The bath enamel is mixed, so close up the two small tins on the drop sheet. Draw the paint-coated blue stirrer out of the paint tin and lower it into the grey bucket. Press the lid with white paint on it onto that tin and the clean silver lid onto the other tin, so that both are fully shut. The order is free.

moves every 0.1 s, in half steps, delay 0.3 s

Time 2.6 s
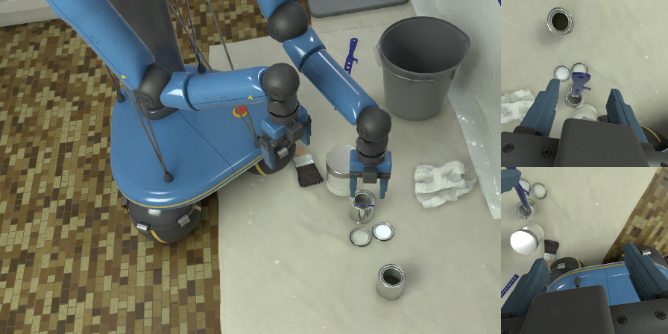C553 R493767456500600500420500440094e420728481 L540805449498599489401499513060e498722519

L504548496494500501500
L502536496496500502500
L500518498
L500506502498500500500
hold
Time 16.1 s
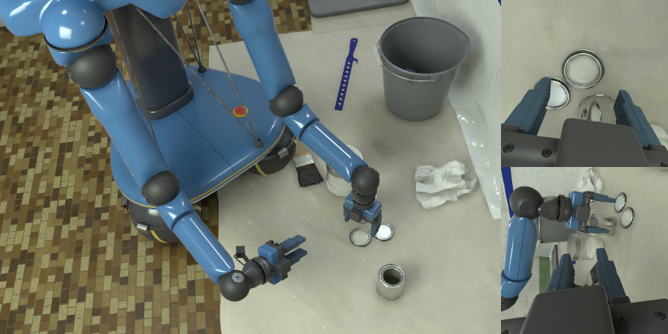C553 R498837435572532562503587450030e409799461 L542879471500600500422500562080e493802531

hold
L500520498
L500540496
L500550496
L500550496
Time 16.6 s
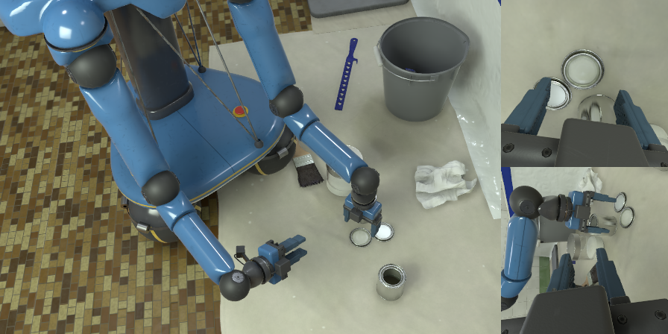C553 R498837435572532562503587451030e409799461 L542879471500600500422500562080e493802531

L500538496
L498526500
L500522500
L500522500
hold
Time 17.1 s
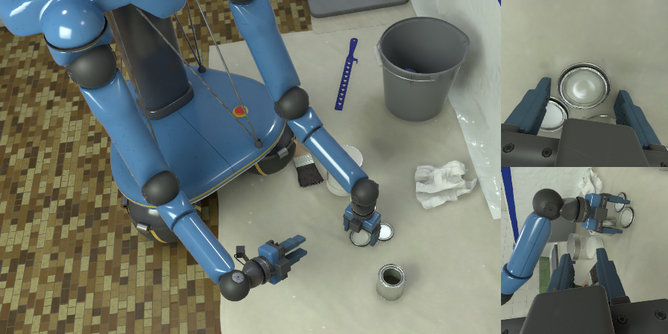C553 R498837435572532562503587450030e409799461 L542891470500600500422500562080e497799526

hold
hold
hold
L498502502
L498496502500500500490
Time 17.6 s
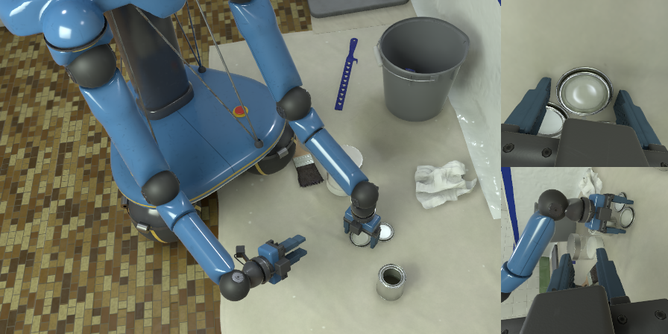C553 R498837435572532562503587450030e409799461 L542894469500600500422500562080e498797524

L498494502500500500490
L500494500500500500466
hold
hold
hold
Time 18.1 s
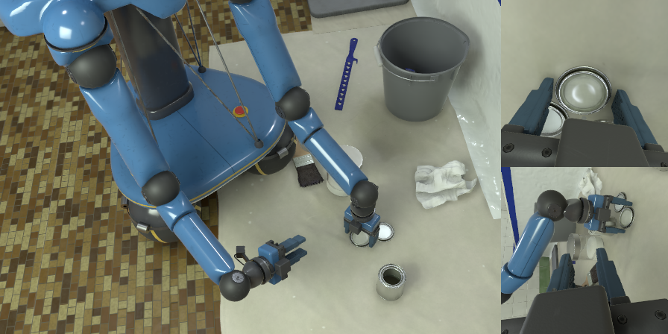C553 R498837435572532562503587450030e409799461 L542893470500600500422500562067e497798525

hold
hold
L500480500
L500456500
L494438497498502500500
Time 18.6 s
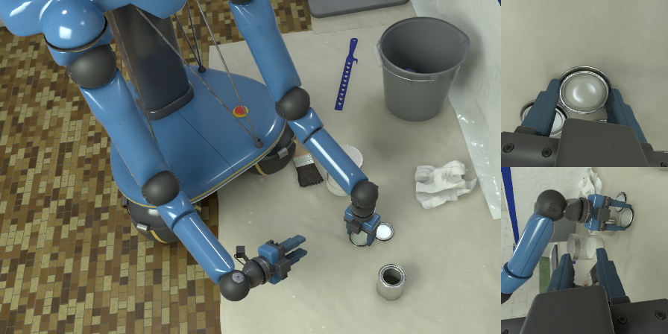C553 R498837435572532562503587450030e409799461 L542893470500600500422500562059e497798525

L489428491494502499500
L474426481486502499500
L461426472478504498500
L451430465474506497500
L446432460470508497500
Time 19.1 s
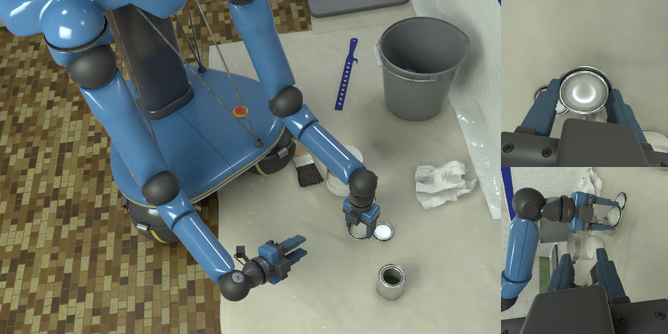C553 R498838435572532562503587451030e409799461 L540878468501600496423503563059e492802531

L442432458468508497500
R502500502 L442432458468506497500
R511506511 L444434458470506497500
R524512521 L448438462472508499500
R535516528 L459450469476506499500
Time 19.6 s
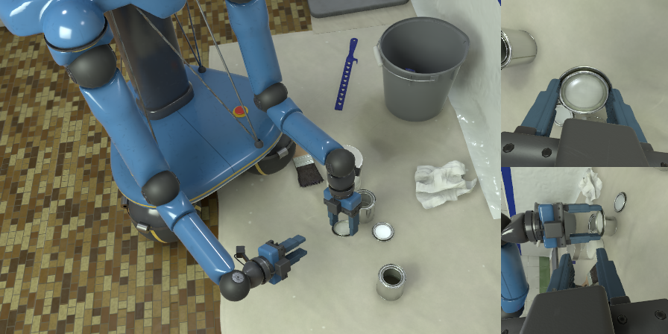C553 R498837435572532562503587451030e409799461 L526859458504595470427523564059e482806542

R541516535 L472466481484504498500
R540518537 L485484490492502499500
R539518534 L494496495
R533516528
R526512521
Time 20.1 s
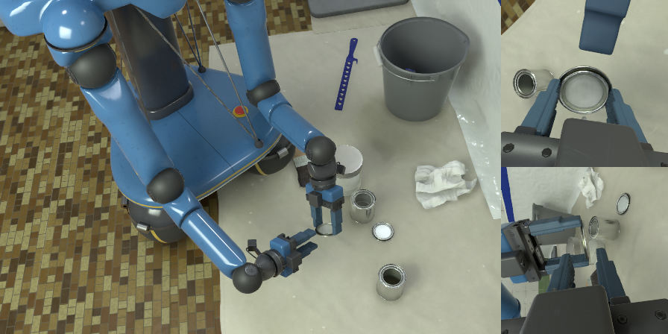C553 R506841442572532562503587451030e412799462 L515845450504587451430537561059e476808548

R515504512
R504500504
hold
hold
R500500500500500500470
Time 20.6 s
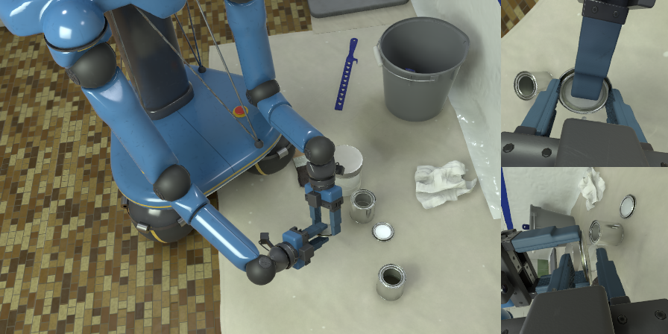C553 R513844448572532562503587451030e417798463 L515845450503587451430537561059e476808548

hold
hold
hold
hold
hold
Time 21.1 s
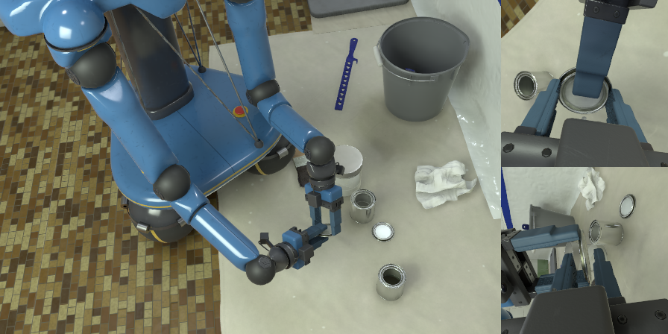C553 R513845448572532562503587451017e416798463 L515845450503587451430537561059e476808548

L500500500500500500529
hold
hold
hold
hold
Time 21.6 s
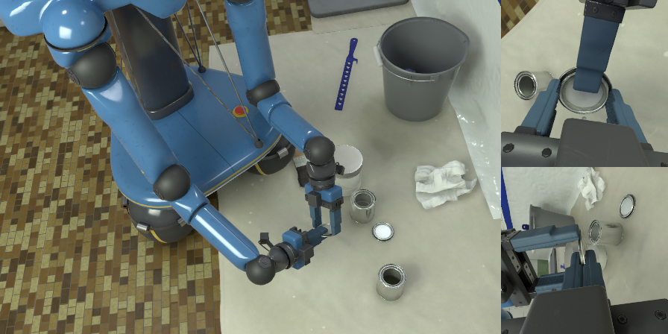C553 R513845448572532562503587451005e416798463 L515845450504587451430538561059e476808548

hold
hold
hold
R500498500502500502500
R500498500517508514500
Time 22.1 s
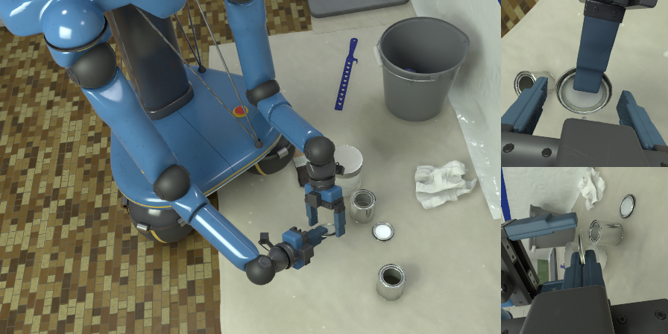C553 R513845448572532562503587451005e416798463 L515845450504587451430538561088e476808548

R500500500535516530500 L500500500
R500500500553524546500
R500498500566530557500
R500500500570532560500
R500500500572532562500
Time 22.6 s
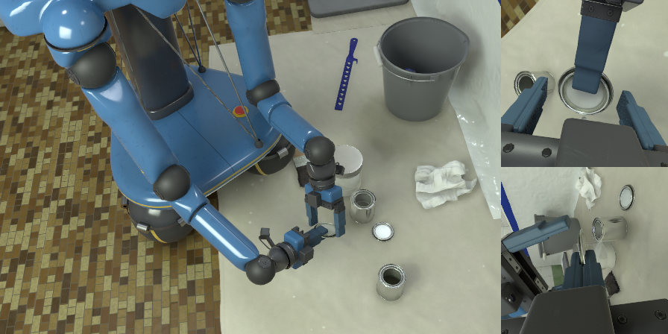C553 R513845448572532562485594468005e416798463 L515845450503587451430538561088e476808548

R500498500574532562500
R500498500572532562500
R500500500572534562500
R500500500574534562500
R500500500574534562500
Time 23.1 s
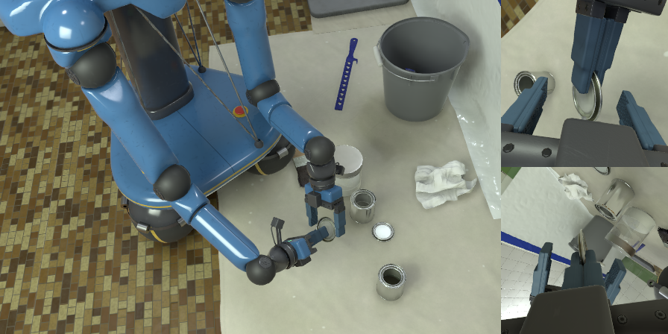C553 R513844448572532562436566540005e417797463 L515845450503587451430538561088e476808548

R500498500572532562500
R500500500572532562500
R500500500574532564500
R500500500574534564500
R500500500570532560500
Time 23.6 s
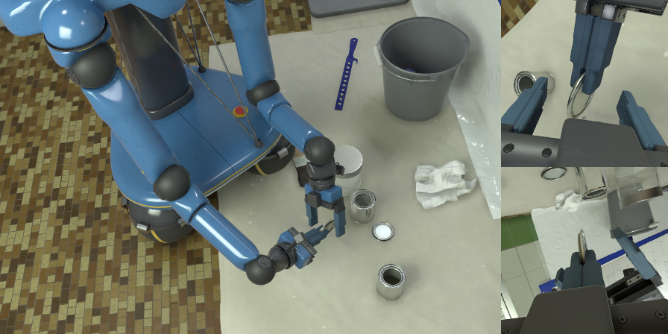C553 R513844448572532562441482578005e416798463 L515845450503587451430538561088e476808548

R500500500559526551500
R500498500544520537500
R498498500524512521500
hold
hold
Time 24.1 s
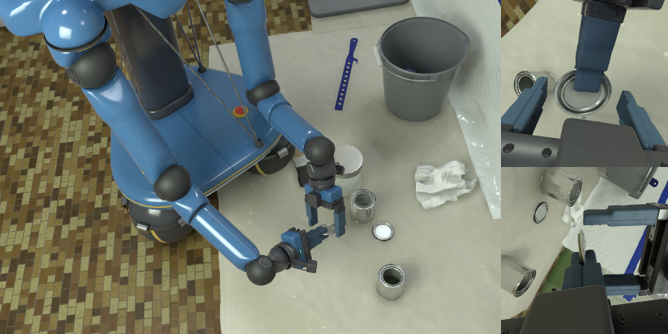C553 R513845448572532562490417555005e417797463 L515845450503587451430538561088e476808548

hold
L500500500500500500471
hold
hold
hold
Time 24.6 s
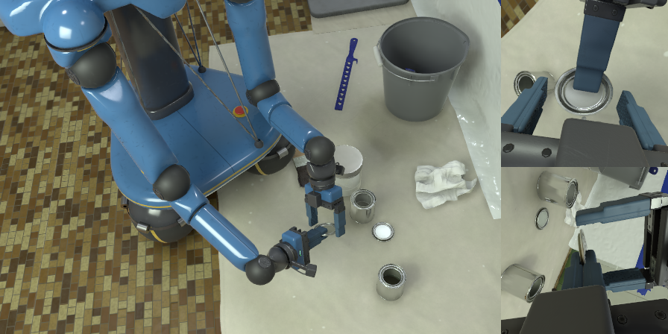C553 R513844448572532562497413550005e416798463 L515845450503587451430538561088e476808548

hold
hold
R502500500500500500525
hold
hold
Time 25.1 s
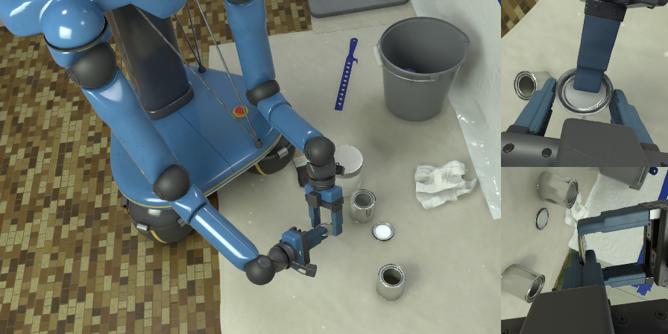C553 R513844448572532562496413550005e416798463 L515845450504587451430538561068e476808548

hold
hold
hold
hold
hold
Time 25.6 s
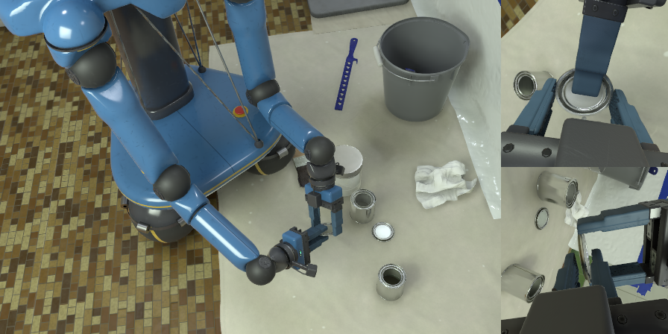C553 R513844448572532562496413550026e416798463 L515846450503587451430537561068e476808548

R492496495 L507502507
R482490484 L522508518
R469486473 L536518538506500501500
R459482465 L546526557518498502500
R461482468 L551528570526498503500
